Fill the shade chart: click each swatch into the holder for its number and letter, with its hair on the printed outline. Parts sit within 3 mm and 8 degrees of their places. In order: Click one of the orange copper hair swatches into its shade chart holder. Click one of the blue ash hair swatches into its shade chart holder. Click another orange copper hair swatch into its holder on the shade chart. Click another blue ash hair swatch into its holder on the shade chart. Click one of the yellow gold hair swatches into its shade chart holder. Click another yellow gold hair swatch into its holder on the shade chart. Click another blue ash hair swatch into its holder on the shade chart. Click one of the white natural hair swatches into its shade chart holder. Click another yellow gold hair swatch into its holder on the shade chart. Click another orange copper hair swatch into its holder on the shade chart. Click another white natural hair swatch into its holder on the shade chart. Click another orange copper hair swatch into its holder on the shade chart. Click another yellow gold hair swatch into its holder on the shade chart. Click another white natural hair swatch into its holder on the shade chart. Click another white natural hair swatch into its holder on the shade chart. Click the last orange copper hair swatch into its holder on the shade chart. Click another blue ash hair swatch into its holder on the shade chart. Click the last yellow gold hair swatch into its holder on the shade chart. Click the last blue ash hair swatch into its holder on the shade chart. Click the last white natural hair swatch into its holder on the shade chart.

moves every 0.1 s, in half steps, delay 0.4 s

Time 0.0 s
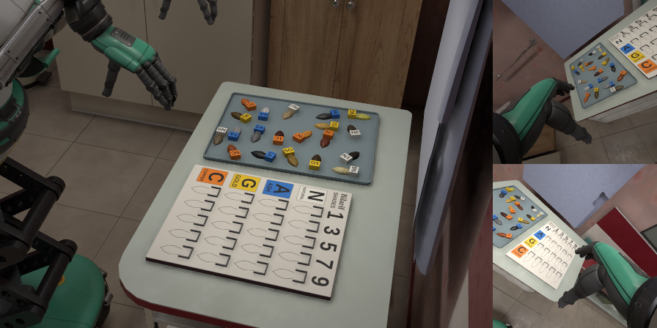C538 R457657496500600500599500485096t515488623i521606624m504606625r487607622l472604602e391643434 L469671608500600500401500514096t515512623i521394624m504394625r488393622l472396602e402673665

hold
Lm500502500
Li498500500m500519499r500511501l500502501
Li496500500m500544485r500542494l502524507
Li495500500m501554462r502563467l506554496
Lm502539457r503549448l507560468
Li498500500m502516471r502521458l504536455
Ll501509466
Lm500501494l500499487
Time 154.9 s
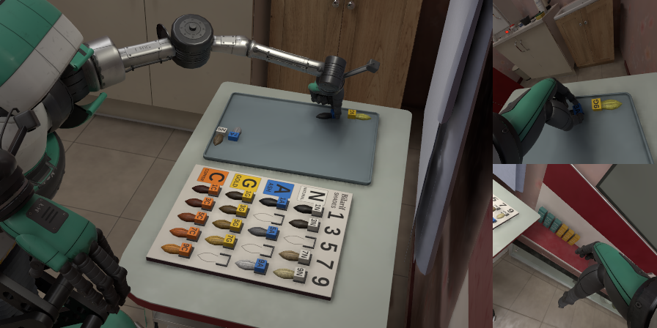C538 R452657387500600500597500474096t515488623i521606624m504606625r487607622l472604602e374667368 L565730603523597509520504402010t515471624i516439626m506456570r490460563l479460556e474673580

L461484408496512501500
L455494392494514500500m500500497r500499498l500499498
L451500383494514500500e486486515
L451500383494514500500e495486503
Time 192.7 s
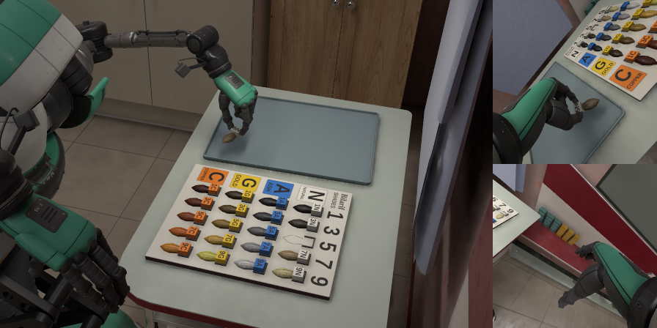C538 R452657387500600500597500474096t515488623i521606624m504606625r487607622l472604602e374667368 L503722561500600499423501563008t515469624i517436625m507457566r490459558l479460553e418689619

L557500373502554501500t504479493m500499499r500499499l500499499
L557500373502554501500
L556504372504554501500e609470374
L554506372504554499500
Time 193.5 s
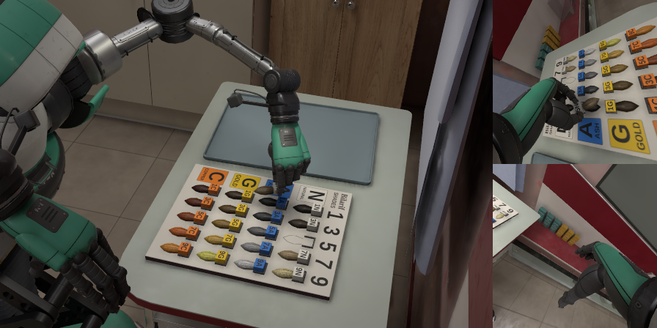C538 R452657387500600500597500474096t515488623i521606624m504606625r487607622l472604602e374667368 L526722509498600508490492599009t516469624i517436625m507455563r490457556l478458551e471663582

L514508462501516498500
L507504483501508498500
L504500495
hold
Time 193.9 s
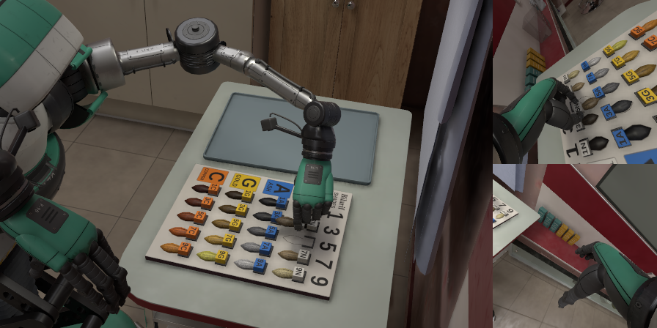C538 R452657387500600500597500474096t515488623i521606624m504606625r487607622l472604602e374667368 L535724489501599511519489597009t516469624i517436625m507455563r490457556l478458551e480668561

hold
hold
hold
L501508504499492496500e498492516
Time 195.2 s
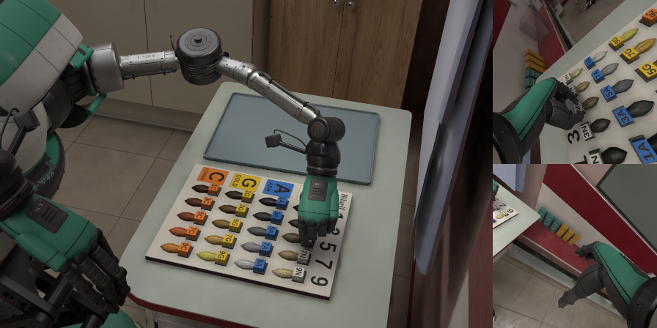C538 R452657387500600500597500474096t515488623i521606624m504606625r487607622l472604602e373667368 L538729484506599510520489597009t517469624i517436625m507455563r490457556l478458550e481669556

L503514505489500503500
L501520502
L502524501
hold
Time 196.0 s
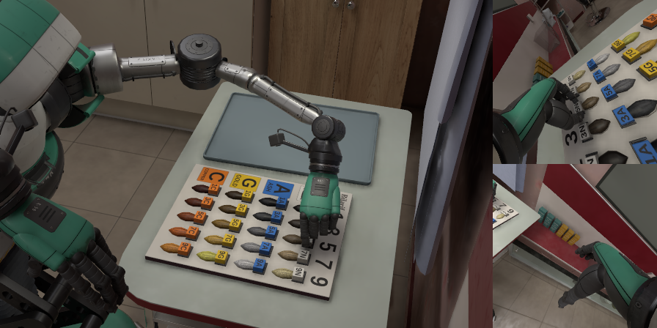C538 R452657387500600500597500474096t515488623i521606624m504606625r487607622l472604602e373667368 L538730484502600495520505598009t517469624i517436625m507455563r490457556l478458550e481675560

L499494502
hold
hold
L500498500t500489497i500511497
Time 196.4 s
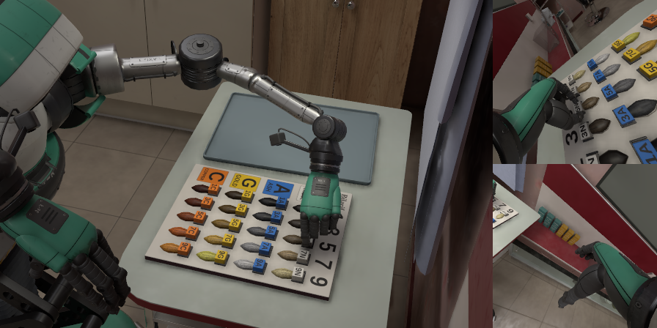C538 R452657387500600500597500474096t515488623i521606624m504606625r487607622l472604602e373667368 L538729484502600496521504598009t516469624i517436625m507455563r490457556l478458550e481675560

Lt500499500i500501500
Lt500501500i500499500
L500490500t500501500i501499500
L500454500t500502500i501499500e498474499
L499410502500498500500e498456501
L496356507500494500500t499504500i499499500m500501504r500501502l500501501e490432508
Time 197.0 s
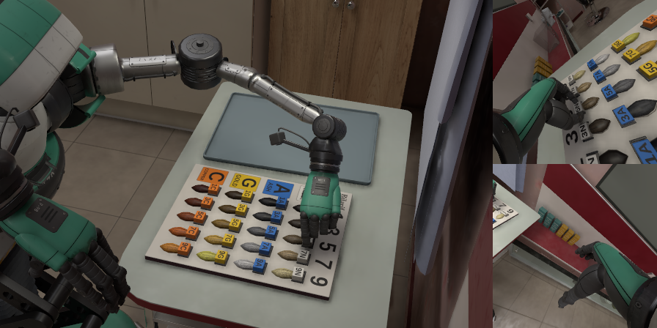C538 R452657387500600500597500474096t515488623i521606624m504606625r487607622l472604602e374667368 L538729485502600495521504598011t516470624i517434625m507455563r490457556l478458550e481675560

L491328516502488501500t499504500i498498500m500501506r500502506l501502505e482422514
L476336541502472501500t499509500i498492500m500500506r500501504l500501504e468422556
L460378570502454501500t500513500i499487500m500500506r500503504l501501506e450442600
L447432597501438502500t500517500i500483500m500501505r500502504e429458632
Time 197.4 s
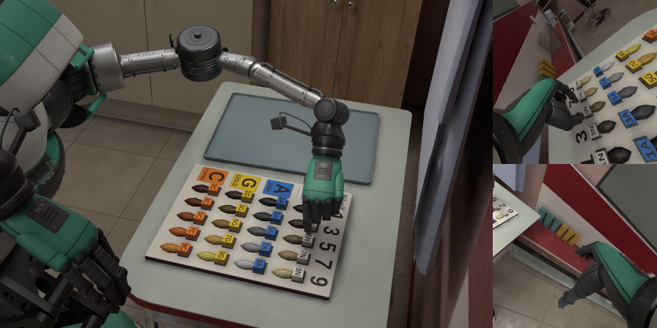C538 R452657387500600500597500474096t515488623i521606624m504606625r487607622l472604602e373667368 L538716485502600495520504598013t516472624i518433625m507455563r490457556l478458551e480670560

L439474612501428502500t500518500i500483500m500501504l501501504
L431496616501422502500t500513500i500488500r500500502l500500502
L428500613501422504500r500500502
L428500613501422504500t500503500e411560598
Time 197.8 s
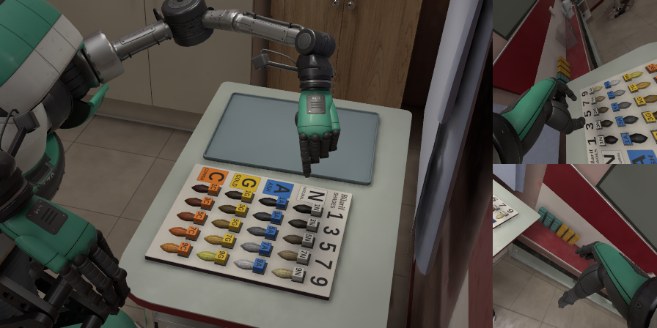C538 R452657386500600500597500474096t515488623i521606624m504606625r487607622l472604602e374667368 L532686496503600497495503600030t515483624i515422625m507456571r490460562l479461557e473655572

L430500614501422504500r500499501e420580580
L436498613503424505500e427576561
L443500605503430505500
L453500582503444505500
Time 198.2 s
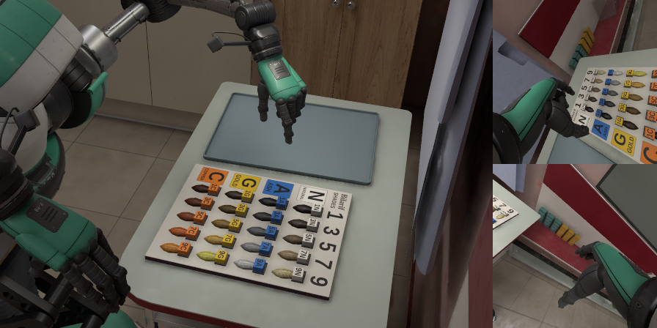C538 R452657387500600500597500474096t515488623i521606624m504606625r487607622l472604602e374667368 L516686523503600499437503577053t515499625i515407626m507457574r490461566l479461559e449659605

L465500561503458505500
L479498538503476503500
L488500520503488503500
L496500507
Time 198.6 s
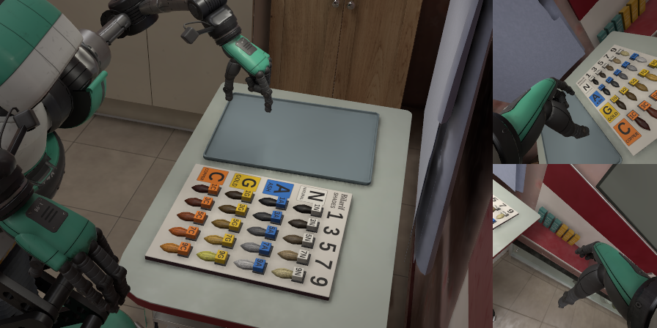C538 R452657387500600500597500474096t515488623i521606624m504606625r487607622l472604602e374667368 L505686542502600499409502541053t515500625i515407626m507457574r490460566l479461560e437671614

hold
hold
hold
hold
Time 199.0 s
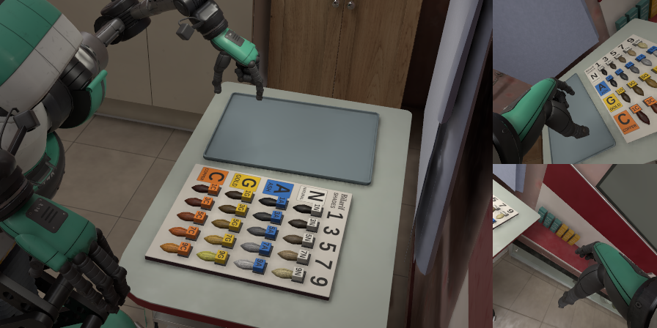C538 R452657387500600500597500474096t515488623i521606624m504606625r487607622l472604602e374667368 L501685549501600500403501526053t515500625i515407626m507457574r490460566l479461560e432676616

hold
hold
hold
hold
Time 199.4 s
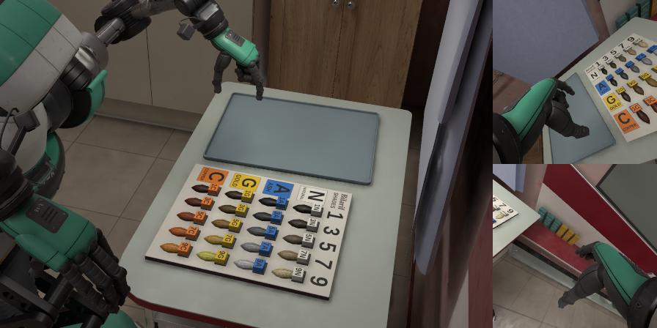C538 R452657387500600500597500474096t515488623i521606624m504606625r487607622l472604602e374667368 L501686549500600500404500526053t515500625i515407626m507457574r490460566l479461560e432676616

hold
hold
hold
hold
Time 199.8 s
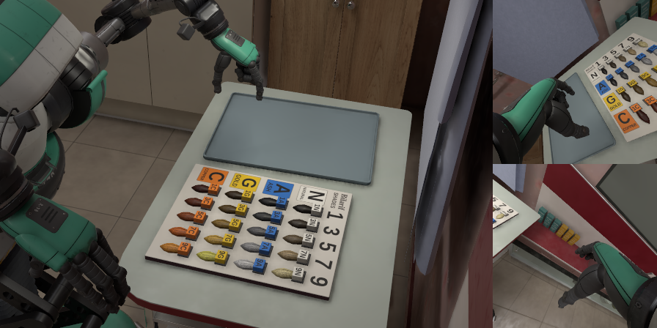C538 R452657387500600500597500474096t515488623i521606624m504606625r487607622l472604602e374667368 L501686549500600500404500526053t515500625i515407626m507457574r490460566l479461560e432676616

hold
hold
hold
hold
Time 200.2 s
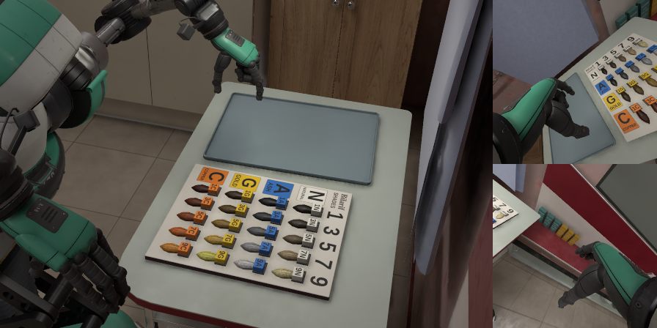C538 R452657387500600500597500474096t515488623i521606624m504606625r487607622l472604602e374667368 L501686549500600500404500526053t515500625i515407626m507457574r490460566l479461560e432676616

done
